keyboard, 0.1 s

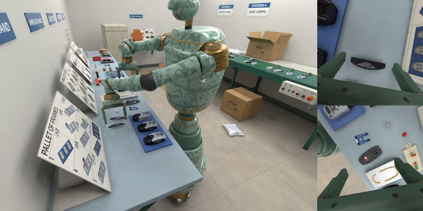R -194 383 988, -1 100 0, -99 -1 -14, 103. L -240 536 742, 17 90 -40, -92 -1 -40, 103. Base. Camera 583, 1 51 86, 100 -2 0

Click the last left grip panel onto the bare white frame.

L> f5
